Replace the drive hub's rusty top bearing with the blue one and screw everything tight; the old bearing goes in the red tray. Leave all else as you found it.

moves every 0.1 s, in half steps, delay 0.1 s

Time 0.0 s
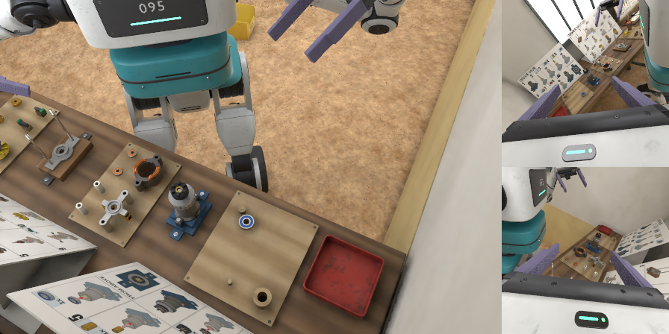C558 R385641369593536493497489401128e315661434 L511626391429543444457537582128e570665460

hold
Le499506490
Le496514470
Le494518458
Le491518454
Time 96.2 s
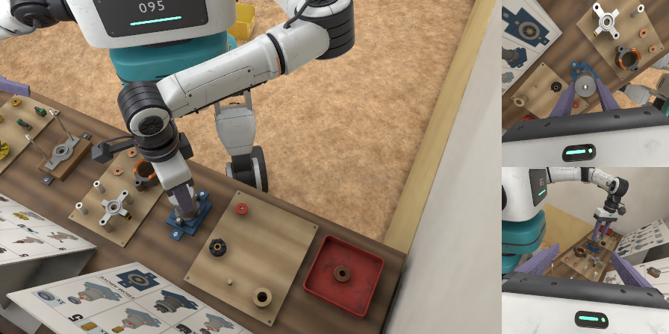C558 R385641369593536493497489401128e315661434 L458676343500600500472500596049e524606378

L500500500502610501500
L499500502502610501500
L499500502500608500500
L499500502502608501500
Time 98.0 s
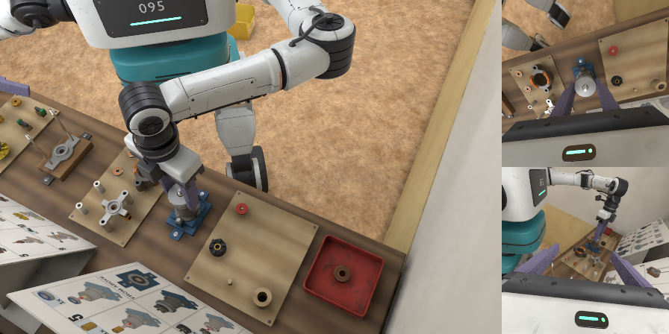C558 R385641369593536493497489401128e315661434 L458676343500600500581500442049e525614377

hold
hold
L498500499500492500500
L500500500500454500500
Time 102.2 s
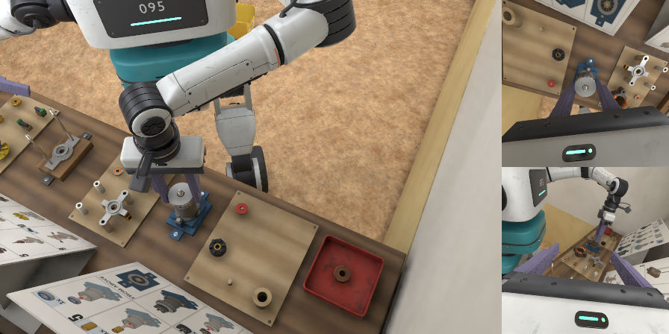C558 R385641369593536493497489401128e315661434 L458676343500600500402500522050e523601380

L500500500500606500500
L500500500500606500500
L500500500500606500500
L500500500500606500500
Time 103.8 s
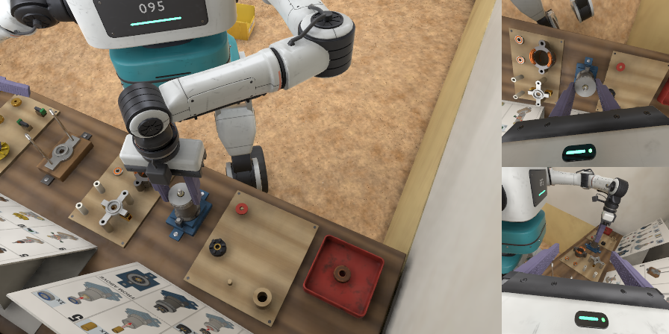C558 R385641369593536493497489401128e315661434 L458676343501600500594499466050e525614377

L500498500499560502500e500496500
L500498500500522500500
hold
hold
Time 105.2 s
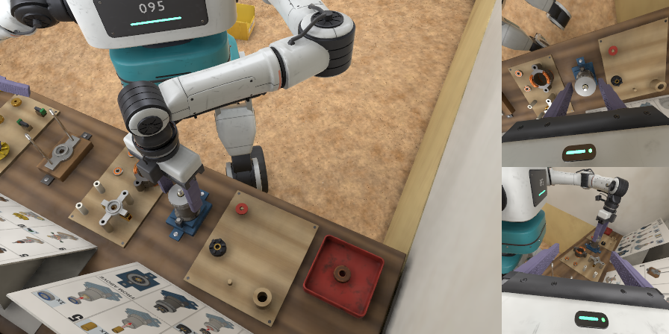C558 R385641369593536493497489401128e315661434 L458676343500600500582499442063e525613377

hold
L500502500500474500500
L500502500500432500500
L500500500500404500500
L500500500500394500500
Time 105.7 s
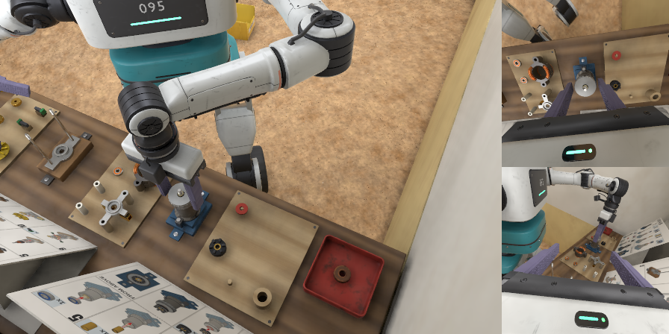C558 R385641369593536493497489401128e315661434 L458676343500600500596500473063e525613377

L500500500500394500500
L500500500500394500500
L500500500500394500500
L502500501500394500500
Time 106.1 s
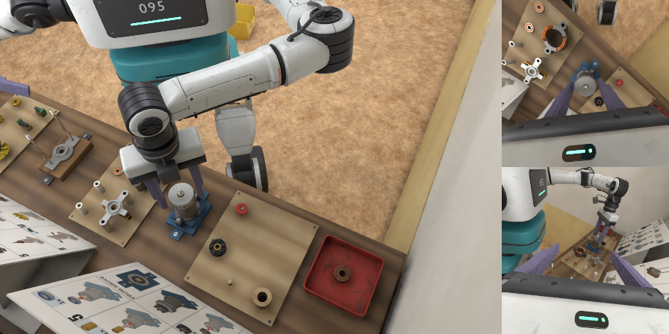C558 R385641369593536493497489401128e315661434 L458676343501600500586500551063e525611377

L500500500500394500500e500482504
L500500500500394500500
L500500500500394500500
L500500500500394500500
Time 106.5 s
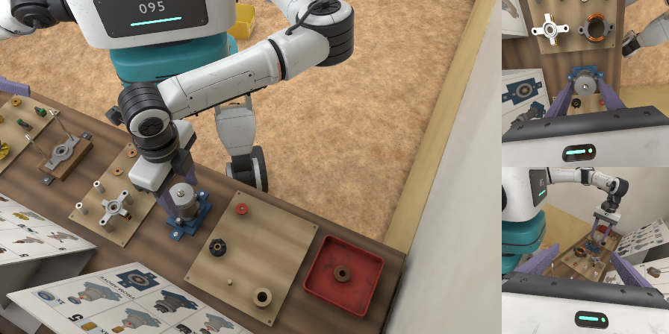C558 R385641369593536493497489401128e315661434 L459676343501600500522500598063e524608378

L500500500500394500500
L500498500500392500500
L500500500500392500500
L500500500500394500500
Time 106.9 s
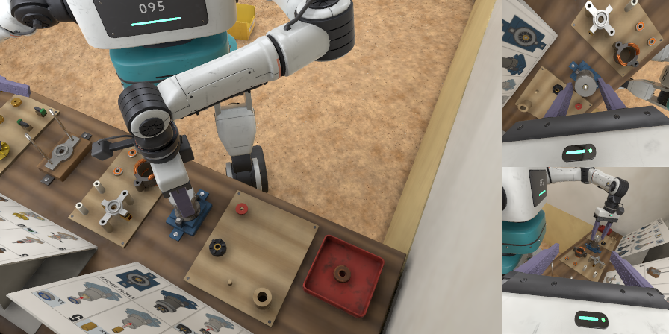C558 R385641369593536493497489401128e315661434 L459676343500600500443500582063e524605379

L500500500500394500500e497478505
L500500500500394500500
L499500502500394500500
L499500502500394500500
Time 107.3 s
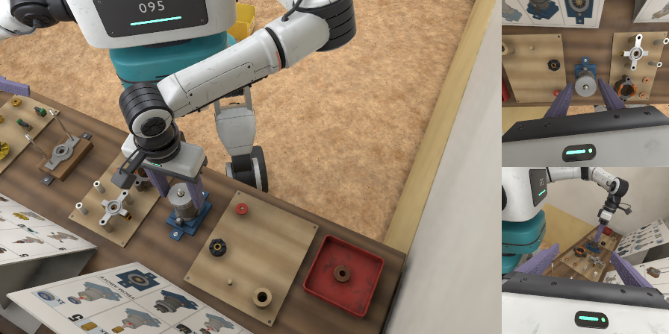C558 R385641369593536493497489401128e315661434 L459676343499600500401499515063e524601380

L500500500501394498500
L500500500501394498500
L501500498500418500500
L500498500500462500500
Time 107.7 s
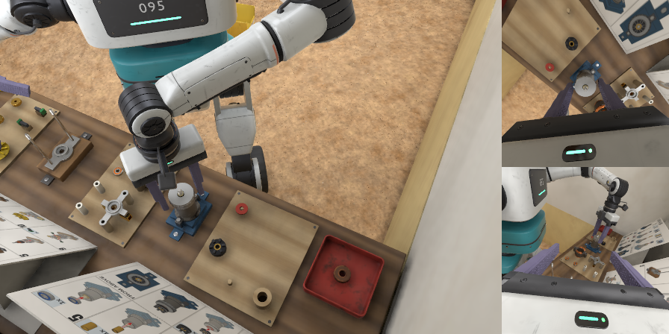C558 R385641369593536493497489401128e315661434 L458676343500600500420500441063e522598381

hold
L500500500
hold
L500500500500500500500
L500500500500500500460
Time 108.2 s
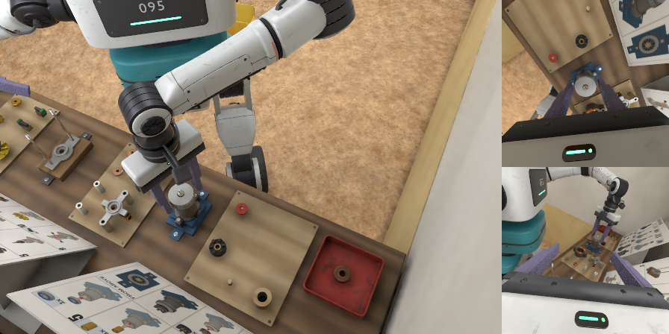C558 R385641369593536493497489401128e315661434 L458676343500600500425500433063e522597381

L500500500500500500460
L500500500500500500460
hold
L500500500500500500460
L500500500500500500490
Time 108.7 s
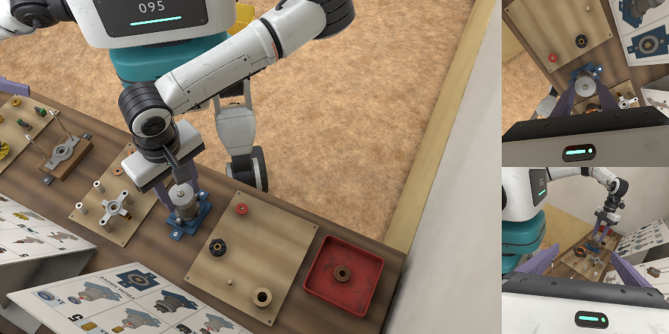C558 R385641369593536493497489401128e315661434 L458676343500600500425500433049e522597381

L500500500500508500490
L500500500500546500490
L500500500500586500500e504510497
L500500500500602500500
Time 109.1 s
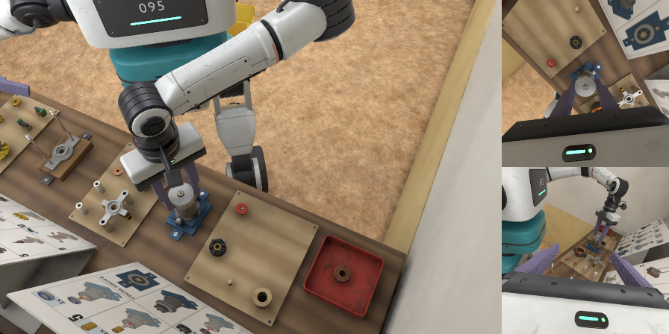C558 R385641369593536493497489401128e315661434 L458676343500600500407500462049e522599380

L500500500500606500500
L500500500499606502500
L500500500499606502500
L500500500500606500500
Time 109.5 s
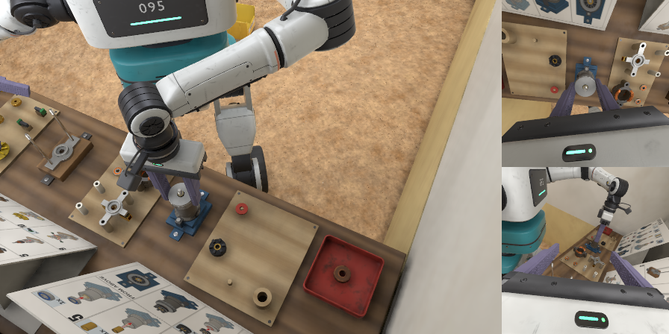C558 R385641369593536493497489401128e315661434 L458676343500600500409500541049e524603379

L500500500500606500500
L500500500500606500500
L500500500502606501500
L500500500502606501500e503508499
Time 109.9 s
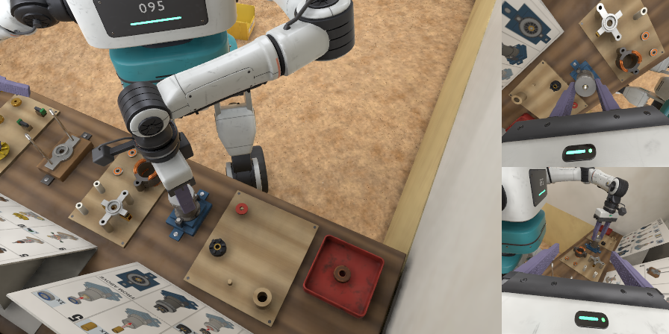C558 R385641369593536493497489401128e315661434 L458676343500600500467500594049e524607378

L500500500502608501500
L500500500502608501500
L500500500502606501500
L500500500500606500500
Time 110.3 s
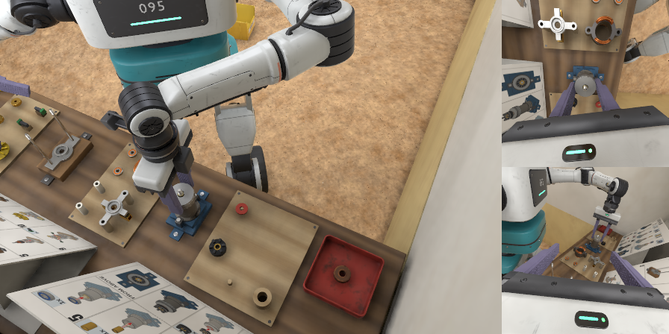C558 R385641369593536493497489401128e315661434 L458676343500600500547500588049e525610378

L500500500500606500500
L500500500500606500500
L500500500500606500500
L500500500500606500500
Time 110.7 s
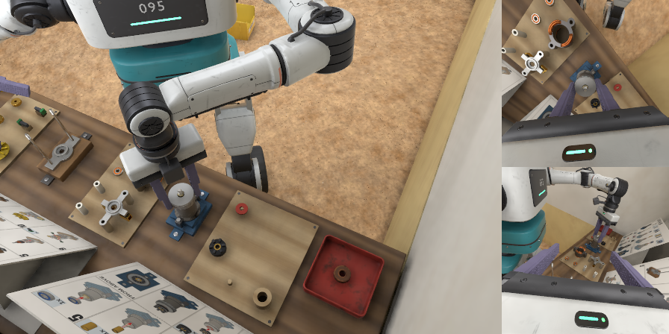C558 R385641369593536493497489401128e315661434 L458676343500600500596500527049e525613377

L500500500500608500500e500502500
L500500500500608500500
L500500500500598500500
L500500500500560500500
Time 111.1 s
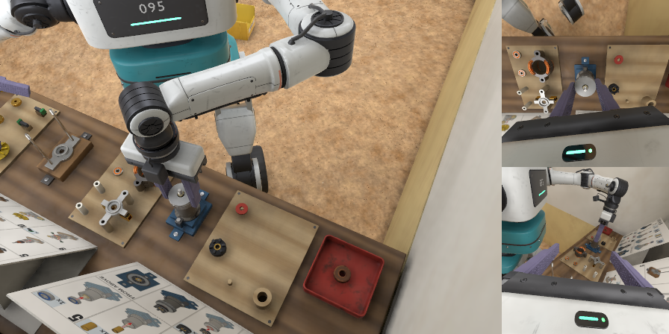C558 R385641369593536493497489401128e315661434 L458676343500600500587500450049e525614377

L500500500500522500500
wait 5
L500502500
hold
hold
L500502500500500500515
L500502500500500500514
hold
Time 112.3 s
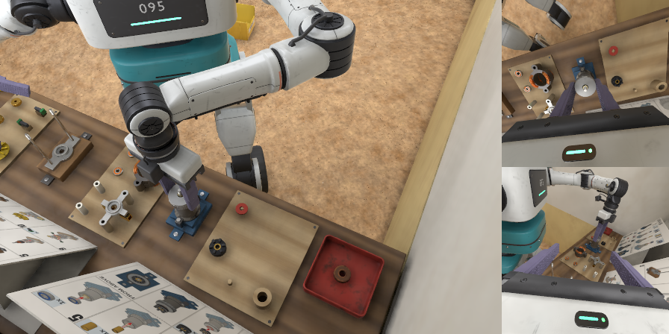C558 R385641369593536493497489401128e315661434 L458676343500600500582500442049e525614377

hold
hold
hold
L500500500500476500500
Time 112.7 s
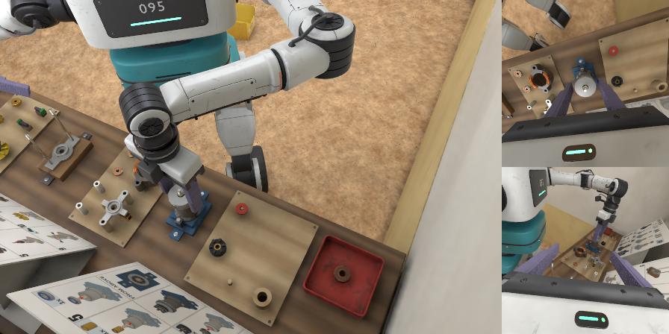C558 R385641369593536493497489401128e315661434 L458677343500600500582500442063e525614377

L500500500500436500500
L500498500500408500500
L500500500500400500500
L500500500500400500500
